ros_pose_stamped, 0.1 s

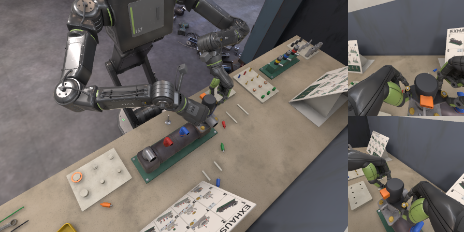R 525 -42 214, -23 38 -90, 86 50 0, 10, tips 15 29 124, 15 65 125, 7 44 70, -10 40 61, -22 40 56. L 519 58 213, 22 -38 -90, -87 -50 -1, 4, tips 15 -34 124, 16 -62 125, 7 -43 66, -10 -40 58, -22 -39 53. Base. Camera 769 -378 821, -40 35 -85, 58 81 6
right_pose: {position: {x: 0.5249, y: -0.0423, z: 0.2136}, orientation: {x: -0.486, y: -0.844, z: -0.112, w: 0.198}}
right_gripper: {position: 0.0099}
right_thumb: {thumb_x: 0.0154, thumb_y: 0.0292, thumb_z: 0.1242}
right_index: {index_x: 0.0155, index_y: 0.0647, index_z: 0.1255}
right_middle: {middle_x: 0.0066, middle_y: 0.0436, middle_z: 0.0702}
right_ring: {ring_x: -0.0096, ring_y: 0.0405, ring_z: 0.0612}
right_little: {little_x: -0.0218, little_y: 0.0396, little_z: 0.0560}
left_pose: {position: {x: 0.5193, y: 0.0575, z: 0.2131}, orientation: {x: 0.843, y: -0.488, z: 0.198, w: 0.111}}
left_gripper: {position: 0.0038}
left_thumb: {thumb_x: 0.0145, thumb_y: -0.0338, thumb_z: 0.1237}
left_index: {index_x: 0.0158, index_y: -0.0619, index_z: 0.1248}
left_middle: {middle_x: 0.0068, middle_y: -0.0434, middle_z: 0.0658}
left_ring: {ring_x: -0.0097, ring_y: -0.0402, ring_z: 0.0583}
left_little: {little_x: -0.0218, little_y: -0.0395, little_z: 0.0529}
base: {forward: 0.0000, left: 0.0000, turn_left: 0.000}

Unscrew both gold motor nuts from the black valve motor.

right_pose: {position: {x: 0.5240, y: -0.0438, z: 0.2123}, orientation: {x: -0.593, y: -0.773, z: -0.133, w: 0.180}}
right_gripper: {position: 0.0100}
right_thumb: {thumb_x: 0.0154, thumb_y: 0.0287, thumb_z: 0.1242}
right_index: {index_x: 0.0154, index_y: 0.0649, index_z: 0.1255}
right_middle: {middle_x: 0.0066, middle_y: 0.0431, middle_z: 0.0728}
right_ring: {ring_x: -0.0096, ring_y: 0.0404, ring_z: 0.0628}
right_little: {little_x: -0.0218, little_y: 0.0397, little_z: 0.0578}
left_pose: {position: {x: 0.5206, y: 0.0572, z: 0.2118}, orientation: {x: 0.773, y: -0.595, z: 0.175, w: 0.135}}
left_gripper: {position: 0.0032}
left_thumb: {thumb_x: 0.0142, thumb_y: -0.0344, thumb_z: 0.1234}
left_index: {index_x: 0.0158, index_y: -0.0616, index_z: 0.1246}
left_middle: {middle_x: 0.0068, middle_y: -0.0433, middle_z: 0.0659}
left_ring: {ring_x: -0.0100, ring_y: -0.0409, ring_z: 0.0585}
left_little: {little_x: -0.0209, little_y: -0.0398, little_z: 0.0528}
base: {forward: 0.0001, left: 0.0000, turn_left: 0.000}
